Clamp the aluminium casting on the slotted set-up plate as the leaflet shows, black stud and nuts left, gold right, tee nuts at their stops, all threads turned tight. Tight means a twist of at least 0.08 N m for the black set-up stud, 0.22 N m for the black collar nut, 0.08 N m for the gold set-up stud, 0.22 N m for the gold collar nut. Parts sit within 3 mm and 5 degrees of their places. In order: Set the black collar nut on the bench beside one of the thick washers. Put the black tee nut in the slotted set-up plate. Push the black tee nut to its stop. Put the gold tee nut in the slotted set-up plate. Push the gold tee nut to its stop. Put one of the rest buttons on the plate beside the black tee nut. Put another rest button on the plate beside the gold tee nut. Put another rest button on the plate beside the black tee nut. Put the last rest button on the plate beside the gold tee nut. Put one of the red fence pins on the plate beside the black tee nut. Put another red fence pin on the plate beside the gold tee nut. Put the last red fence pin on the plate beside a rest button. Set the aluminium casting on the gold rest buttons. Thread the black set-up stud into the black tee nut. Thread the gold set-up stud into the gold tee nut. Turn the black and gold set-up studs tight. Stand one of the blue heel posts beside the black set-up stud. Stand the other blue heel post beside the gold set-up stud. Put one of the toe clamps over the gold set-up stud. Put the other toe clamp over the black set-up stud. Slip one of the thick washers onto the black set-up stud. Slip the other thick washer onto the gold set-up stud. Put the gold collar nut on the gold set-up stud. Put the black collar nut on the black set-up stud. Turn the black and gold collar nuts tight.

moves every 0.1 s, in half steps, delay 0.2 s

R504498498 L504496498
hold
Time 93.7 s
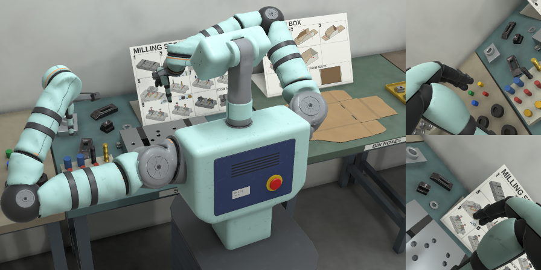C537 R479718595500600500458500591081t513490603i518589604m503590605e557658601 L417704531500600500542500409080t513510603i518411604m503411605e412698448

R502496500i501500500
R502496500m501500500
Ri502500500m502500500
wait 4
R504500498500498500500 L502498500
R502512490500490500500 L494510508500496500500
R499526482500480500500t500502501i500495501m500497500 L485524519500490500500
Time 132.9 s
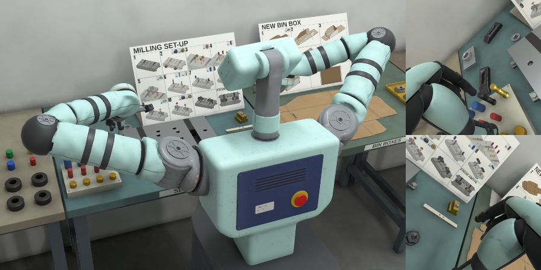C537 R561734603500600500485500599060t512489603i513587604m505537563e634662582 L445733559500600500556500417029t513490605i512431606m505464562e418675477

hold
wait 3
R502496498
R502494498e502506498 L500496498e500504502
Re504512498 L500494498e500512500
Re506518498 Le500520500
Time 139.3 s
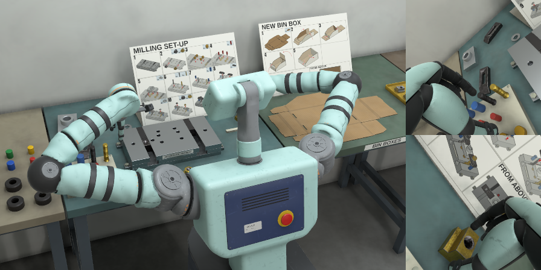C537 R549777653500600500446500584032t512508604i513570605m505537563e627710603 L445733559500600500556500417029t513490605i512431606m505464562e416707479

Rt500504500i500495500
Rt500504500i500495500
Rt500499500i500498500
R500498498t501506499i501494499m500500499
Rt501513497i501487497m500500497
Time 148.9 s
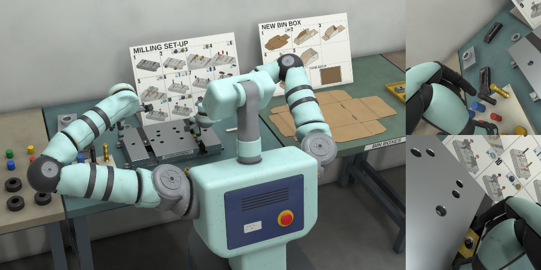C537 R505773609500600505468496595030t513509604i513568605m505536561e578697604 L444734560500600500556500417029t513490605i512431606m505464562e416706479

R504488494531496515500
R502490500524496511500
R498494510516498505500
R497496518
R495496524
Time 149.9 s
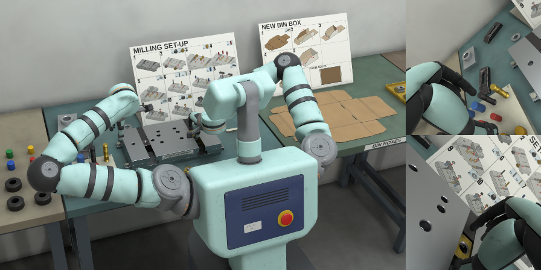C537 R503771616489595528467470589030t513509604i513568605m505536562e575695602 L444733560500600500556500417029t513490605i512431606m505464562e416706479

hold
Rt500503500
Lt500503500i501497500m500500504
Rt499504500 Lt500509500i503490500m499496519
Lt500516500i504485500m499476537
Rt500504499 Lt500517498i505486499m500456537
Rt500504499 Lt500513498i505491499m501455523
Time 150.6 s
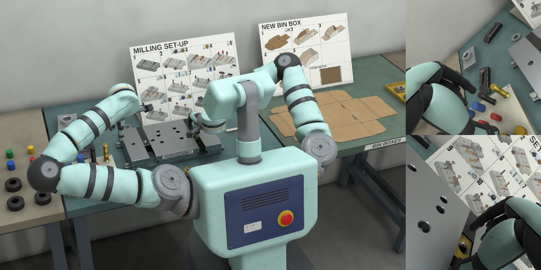C537 R503771616489595528466470589031t513509605i513568605m505536562e576695602 L444733559500600500556500417038t513495605i514425606m504463574e416706479

Li504494498m501467506
Rt500504500 Li502497499m501484500
Rt500505500
R502496498 L502498498
R504494494 L492506494500506500500m500499500
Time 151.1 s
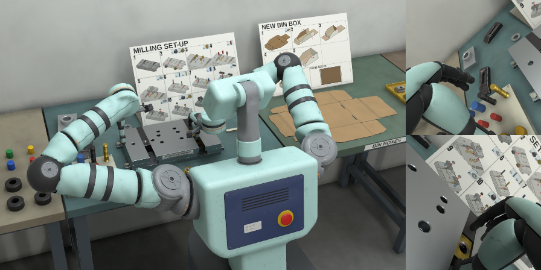C537 R503771616489595528467470589031t513509604i513568605m505536562e576695602 L444733559500600500556500417080t513510603i520411604m505412605e416706479

R506490488 L480518491500516500500t500493501i500506501m500503500
R506476490 L461532483500526500500t500487501i500512501m500509500
R506458494t500501500 L445546476500536500500t500485501i500515501m500512500
R520434497500502502500t500498500 L437552474500540502500t500487500i500512500m500512500
R540420500496506502500t500497500 L435556474500542502500t500488500i500512500m500512500
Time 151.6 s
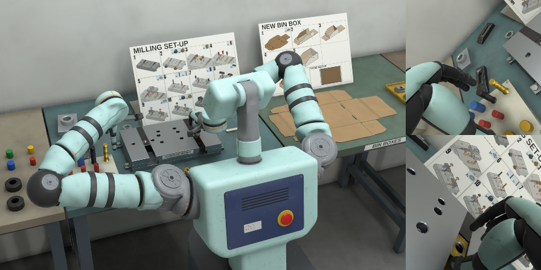C537 R504767614489595529466470589026t513513604i513568605m505536562e576694601 L438740557501600500543500410070t513502604i520420605m505417605e417710471

R566430505492512500500 L435556474500544502500t500488500i500511500m500512500e518534453
R588448507492516500500 L435556474500544502500t500493500i500505500m500512500e511534472
R600464506490518500500 L437554476500542502500t500495500i500505500m500505500
R606474508490518500500 L441550478500538502500t500501500i500501500m500502500
R608478508490518500500 L457536482500530502500t500496500i500504500m500501500
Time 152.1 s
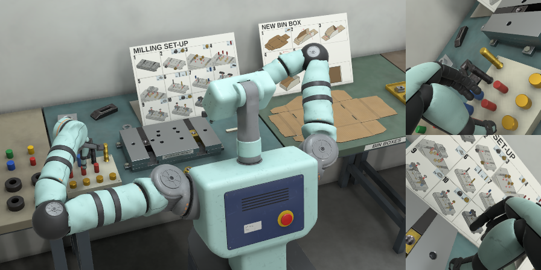C537 R520751615490596525475474593029t513511604i513568605m505536562e594684598 L419756550501600500504500400038t513486605i520435605m505435605e423719455

R608476506490520498500 L476520489500520502500t500499500i500501500m500502500
R610476506488520498500 L488508494500510502500t500495499i500503499m500503499
R610478506488520498500 L496502496t500499500i500499500m500501500
R608478508490520498500 Lt500501500i500499500
R608478508490520498500
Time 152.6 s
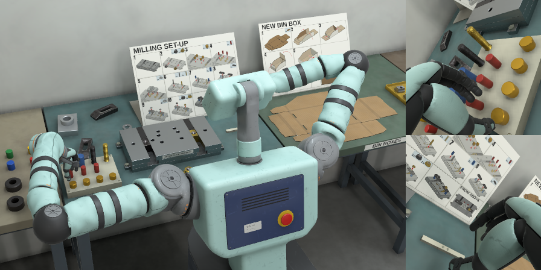C537 R548745617493598516492483598029t513511604i513568605m505536562e624686591 L410764547501600500484500401031t513482604i520439605m505438605e424722454

R608476506490520496500e586558459 Lt500501500
R608478506490520496500e576566459
R608478508490520496500
R608478508490520496500
R608476506492520494500
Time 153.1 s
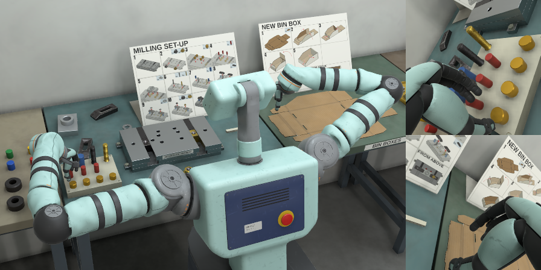C537 R577739619496600508509493599029t513511604i513568605m505536562e649700579 L410764547500600500485500401033t513483604i520438605m505437605e424722454

R602478504492518494500
R580482505494514496500
R554488504496512496500
R528492501
hold
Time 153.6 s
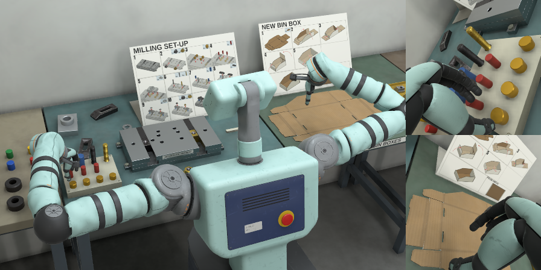C537 R602734620498600501524499597029t513511604i513568605m505536562e661713566 L410764547500600500485500401033t513483604i520438605m505437605e424722454

hold
hold
L502508496500502500500
L502520496
L502530498
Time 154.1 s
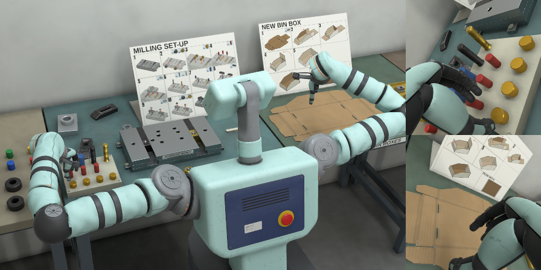C537 R604734621500600500526500597029t513511604i513568605m505536562e662713565 L410764547500600500484500401033t513483604i520438605m505437605e424722454

L502534498
L502532498500500502500e496506506
L502524498
L502512498
hold
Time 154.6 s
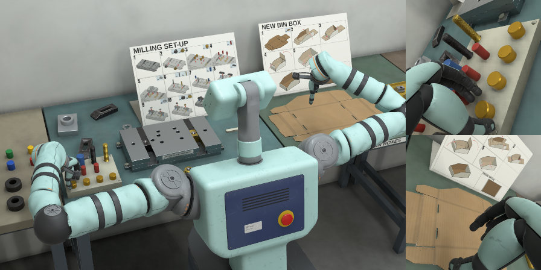C537 R604734621500600500526500597029t513511604i513568605m505536562e662713565 L410773547499600500484500401033t513483604i520438605m505437605e424723454

L500496498
Lt500498500i500503500m500503500
Lt500495500i500505500m500505500
Lm500505500
Lt500496500i500505500m500505500
Lt500496500i500505500m500505500
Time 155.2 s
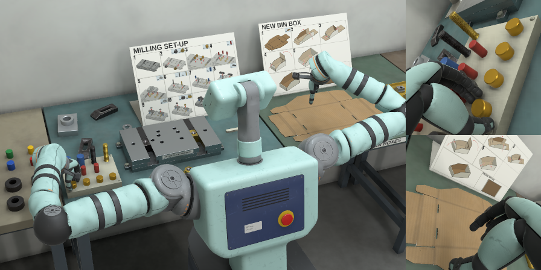C537 R604734621500600500526500597029t513511604i513568605m505536562e662713565 L410774547499600500484500401027t513481604i520441605m505441605e424723454

Lt500496500i500505500m500505500
Lt500496500i500505500m500505500
Lt500501500i500505500m500503500
Lt500497499i500501499m500501499
Lt501491497i499503498m500503498
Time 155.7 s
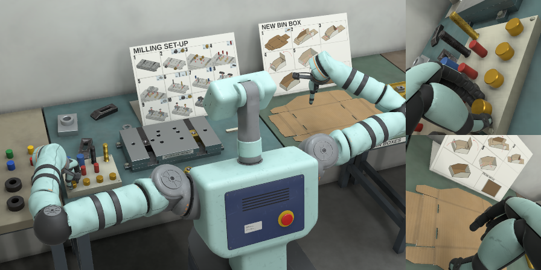C537 R604734621500600500526500597029t513511604i513568605m505536562e662713565 L410774547499600500484500401017t513477605i520447606m505447606e424723454

Lt501485496i499504498m500505498
Li499505498m500505498
Li499506499m499506498
hold
Li499507498
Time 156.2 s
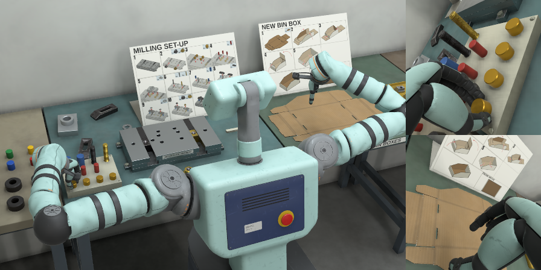C537 R604734621500600500526500597029t513511604i513568605m505536562e662713565 L410774547499600500484500401015t513475604i520447605m506447605e424723454

hold
hold
L502480498
L504458500
L512436510
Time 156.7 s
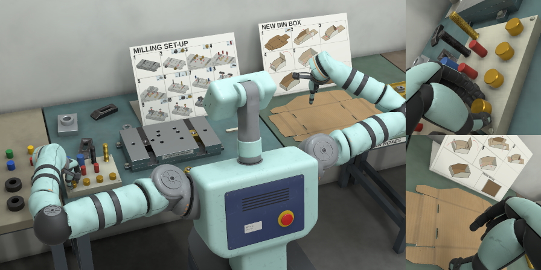C537 R604734621500600500526500597029t513511604i513568605m505536562e662713565 L410774547499600500484500401015t513475604i520448605m505448605e424723454

L525424523
L546438542e481482535
L562460558e474480553
L571476567
L575484569
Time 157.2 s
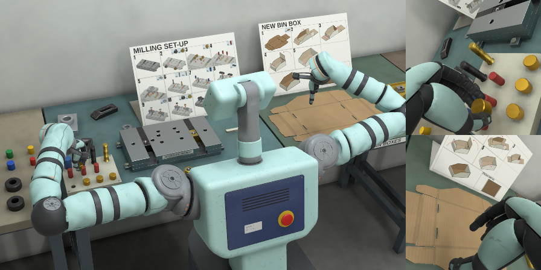C537 R604734620500600500526500597029t513511604i513568605m505536562e662714565 L418759554499600500484499401015t513475604i520448605m505448605e422720458

R502498498 L575490569
L575490569
L575492569
L575492569
L575490569
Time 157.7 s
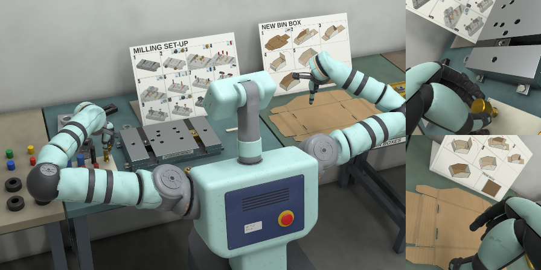C537 R604734621500600500526500597029t513511604i513568605m505536562e662713565 L437756574499600499484499401014t513475604i520448605m505448605e415711477

L575490569e510464602
L575490569e520460601
L575490569
L569494565
L562500562502500498500
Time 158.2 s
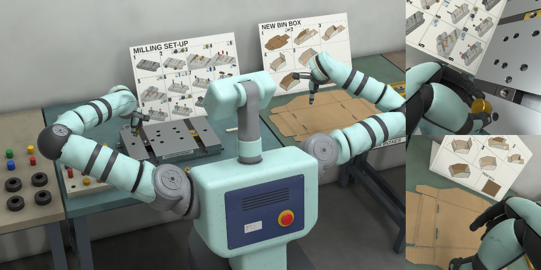C537 R604734621500600500526500597029t513511604i513568605m505536562e662713565 L458754593499600499484499401014t513475604i520448605m505448605e416701504

L556518554
L548534544
L527538525
L506534508
L498522498
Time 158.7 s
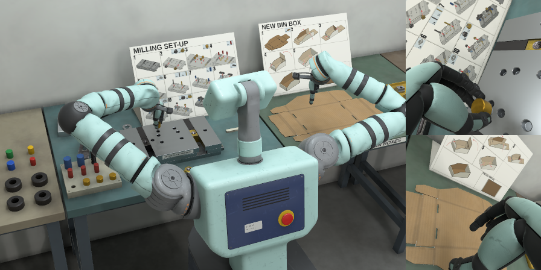C537 R604734621500600500526500597029t513511604i513568605m505536562e662713565 L473759608500600499484499401014t513475604i520448605m505448605e424698526

L498508496
hold
hold
hold
hold
hold
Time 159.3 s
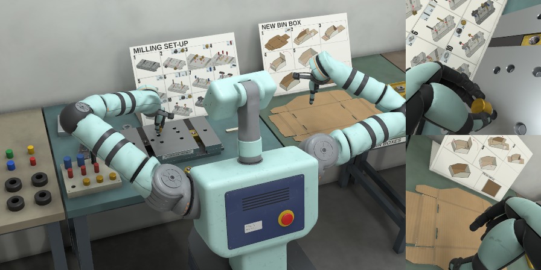C537 R604734621500600500526500597029t513511604i513568605m505536562e662713565 L474763609500600500484500401014t513475604i520448605m505448605e424700529

L498496496
hold
L498496498
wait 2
L500504496
L500512494502500502500
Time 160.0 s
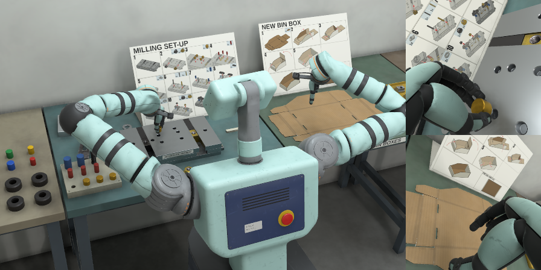C537 R604734621500600500526500597029t513511604i513568605m505536562e662713565 L473763609500600500484500401014t513475604i520448605m505448605e424700529

L500514494
L500512496
L500510498
L500510498
Le504498506
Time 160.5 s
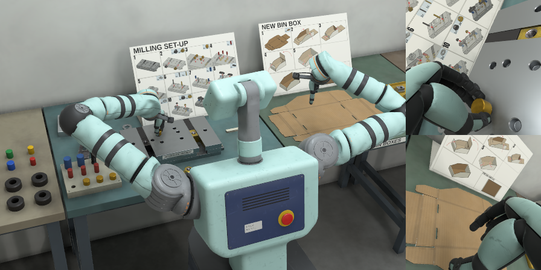C537 R604734621500600500526500597029t513511604i513568605m505536562e662713565 L473767608499600501484501401014t513475604i520448605m505448605e424702529

hold
hold
Lt500491497i499505498m500504498
Lt500497499i500502499m500501499
Lt500501500i500499500m500499500
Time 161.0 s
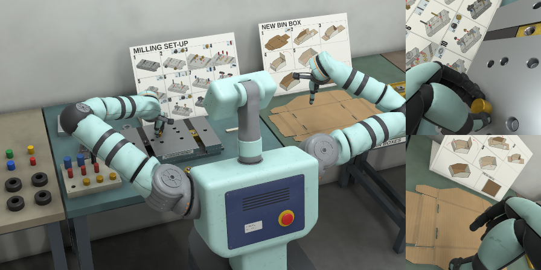C537 R604734621500600500526500597029t513511604i513568605m505536562e662713565 L473768608499600501484501401014t513475604i520448605m504448605e424701530

L500498496t500501500i500498500m500499500
Lt500502500i500498500m500498500
Lt500502500i500498500m500498500
Lt500505500i500495500m500494500
Lt500503500
Li500496500m501496500
hold
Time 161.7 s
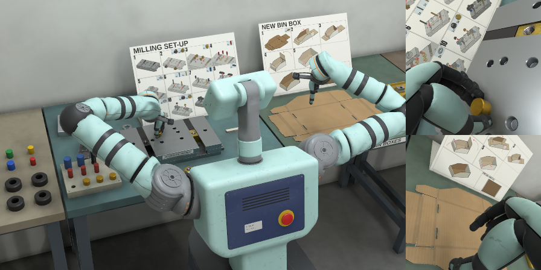C537 R604734621500600500526500597029t513511604i513568605m505536562e662713565 L473768608499600501484501401022t512479604i521444605m504444605e424702530

L500494498t501501500
L500480498
L496460496
L485440483
L469434463t500502500i499498500m500498500
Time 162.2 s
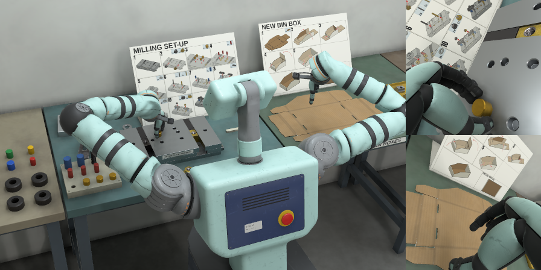C537 R604734621500600500526500597029t513511604i513568605m505536562e662713565 L473767608499600501484500401028t513481604i521440605m505440605e424701529

L450454444
L437482428
L429502423i500499500
L427510423
L429512421
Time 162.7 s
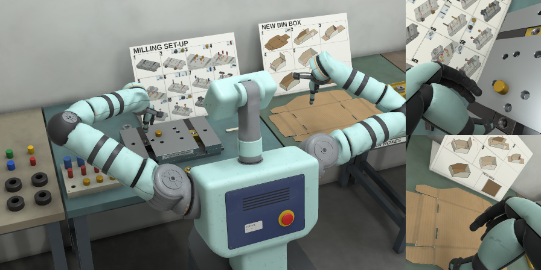C537 R605734621500600500526500597029t513511604i513568605m505536562e662713565 L463755597499600501484501401032t513483604i520438605m505438605e419699512

L429512421498500500500
L429512421
L429514421
L429514421
L429512421e521538413
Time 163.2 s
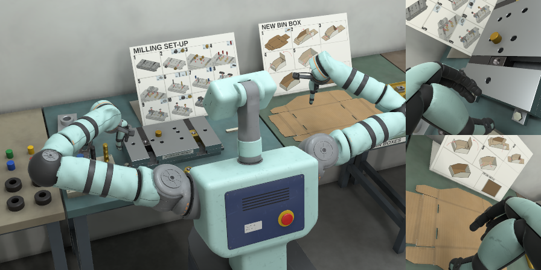C537 R604734621500600500526500597029t513511604i513568605m505536562e662713565 L444758576499600501484501401032t513483604i520438605m505438605e414709483

L429510423e525538421
L435510426e526538435
L450508444
L469506463498500500500
L483502481
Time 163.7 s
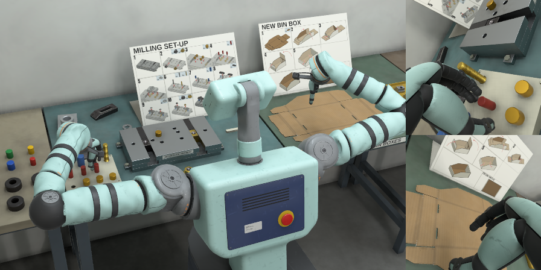C537 R604734621500600500526500597029t513511604i513568605m505536562e662713565 L425762556500600501484501401032t513483604i520438605m505438605e421719459

L494498492
L498498496
hold
hold
hold
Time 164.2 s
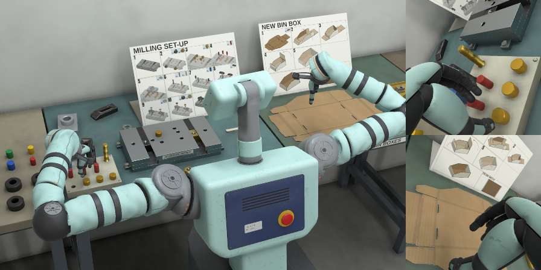C537 R604734621500600500526500597029t513511604i513568605m505536562e662713565 L420763551500600500484500401032t513483604i520438605m505438605e423721455

hold
hold
L504498500
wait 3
L502508498
L502520498500498500500
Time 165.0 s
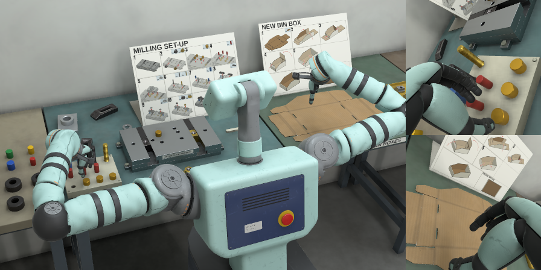C537 R604734621500600500526500597029t513511604i513568605m505536562e662713565 L420763551500600500484500401032t513483604i520438605m505438605e423721455

L500532498
L500538498
L502534498
L502524498
L500512498
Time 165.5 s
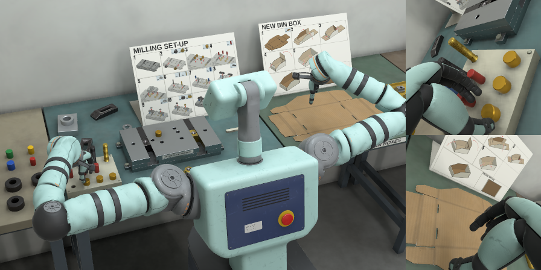C537 R604734621500600500526500597029t513511604i513568605m505536562e662713565 L420770551500600500484500401032t513483604i520438605m505438605e423721455

L500502498500500500500
hold
Lt500498500i500502500m500503500
Lt500496500i500504500m500505500
hold
Lt500497500i500504500m500505500
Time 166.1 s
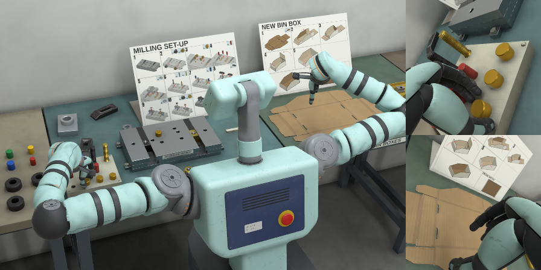C537 R604734621500600500526500597029t513511604i513568605m505536562e662713565 L420774551500600500484500401032t513483604i520438605m505438605e423720456

Lt500497500i500504500m500505500
Li500504500m500505500
Lt500497500i500504500m500505500
Lt500497500i500504500m500501500
Lt500502500i500504500m500499500
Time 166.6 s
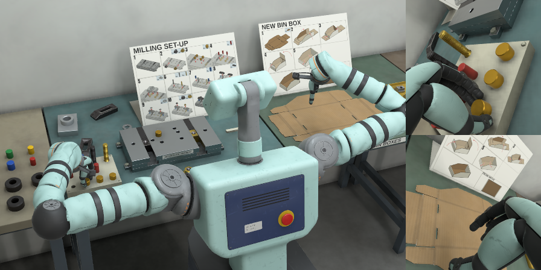C537 R604734621500600500526500597029t513511604i513568605m505536562e662713565 L420774551500600500484500401020t513478604i520444605m505446605e423721456

Li500504500
Lt500498500i500500499m500502499
Lt500492499i500502499m500505499
Lt500491498
Lt500493499
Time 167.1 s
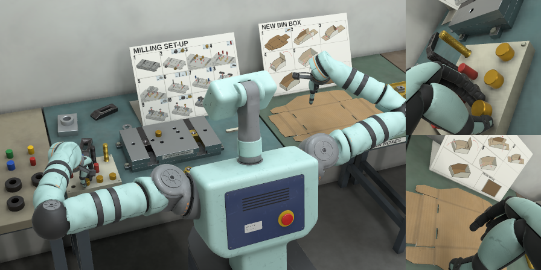C537 R604734621500600500526500597029t513511604i513568605m505536562e662713565 L420774551500600500485500401019t513479604i520448605m505446605e423720456

Lt500493498i499503499m500504498
Lt500492498i499504499m499505498
hold
L502494498t500491498i499504499
L502478498m500505498
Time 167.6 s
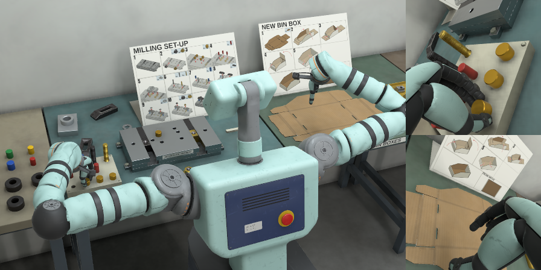C537 R604734621500600500526500597029t513511604i513568605m505536562e662713565 L420774550500600500485500401016t513477604i520448605m506448605e423721456

L504456502e498504502
L515434513t500490498i500505499m500506498e493498514
L531422527t501489497e485488531
L554438546t501488496i499506498m500507497
L570462561t501487496
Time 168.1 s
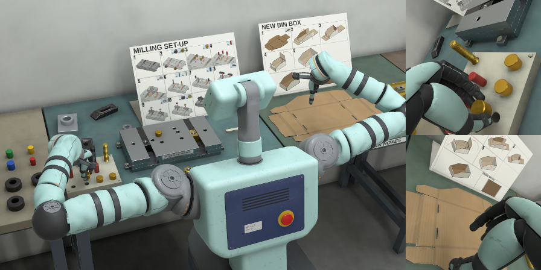C537 R604734621500600500526500597029t513511604i513568605m505536562e662713565 L422766552500600500485500401015t513477604i520449605m505448605e422721456

L579480569
L581488571
L581490571
L581490571
L581490571
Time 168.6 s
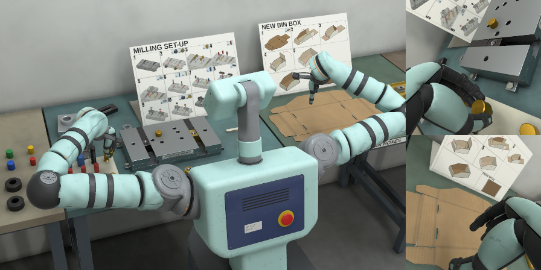C537 R604734621500600500526500597029t513511604i513568605m505536562e662713565 L440757568499600499485499401015t513476604i520449605m505448605e416712475

L581490571e510460614
L581490573e522460615
L581490573e530464611
L581492571
L581490571
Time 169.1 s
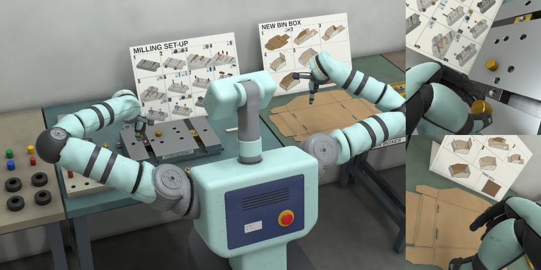C537 R604734621500600500526500597029t513511604i513568605m505536562e662713565 L461755589500600499485499401015t513476604i520449605m505448605e416701505

L577492567
L570498563
L562516558
L552532548e545510568
L529538529e528514545
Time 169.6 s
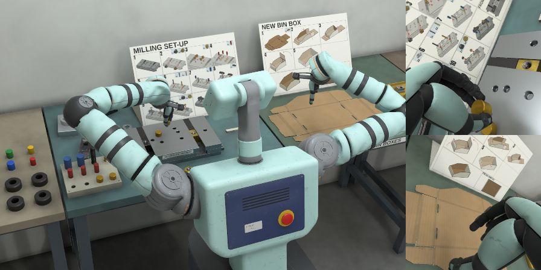C537 R604734621500600500526500597029t513511604i513568605m505536562e662713565 L483754608499600499485499401015t513476604i520449605m505448605e429695532

L508534510
L498522498
L498508496
hold
hold
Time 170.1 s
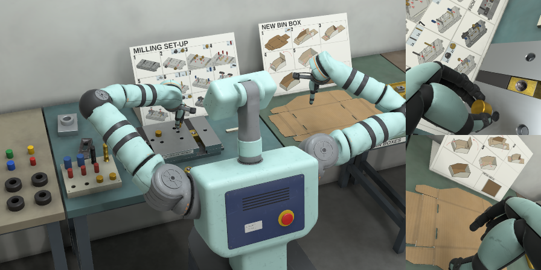C537 R604734621500600500526500597029t513511604i513568605m505536562e662714565 L490763615500600500485500401015t513476604i520449605m505448605e435698542

L498498498
hold
hold
hold
L498496496
hold
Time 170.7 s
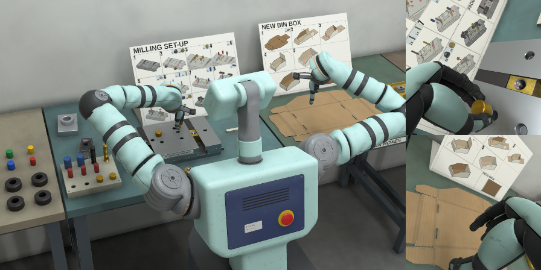C537 R604734621500600500526500597029t513511604i513568605m505536562e662714565 L490763615500600500485500401015t513476604i520449605m505448605e435698542

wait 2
L498504496500500498500
L498510494502500498500
L500512496
L500512496t500487497
L500512496
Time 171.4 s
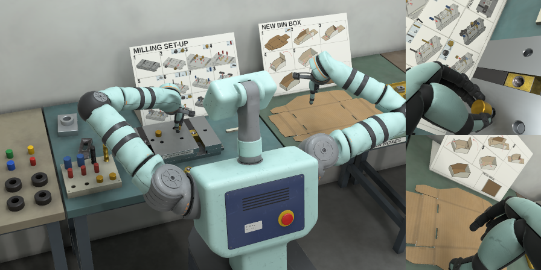C537 R604734621500600500526500597029t513511604i513568605m505536562e662714565 L490765615500600501485501401015t513476604i520449605m505448605e434699542

L500510496
hold
hold
L498498498
hold
